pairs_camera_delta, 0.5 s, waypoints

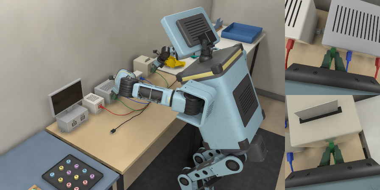R 92 -196 2204, -39 59 71, 58 -44 69, 15. L -186 15 1873, -39 60 70, 58 -43 69, 15. Base. Camera 1076, 0 -84 -54

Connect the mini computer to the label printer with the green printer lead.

R: position x=+1 y=-1 z=-1 grip=+15 | L: position x=+0 y=+0 z=+0 grip=+15
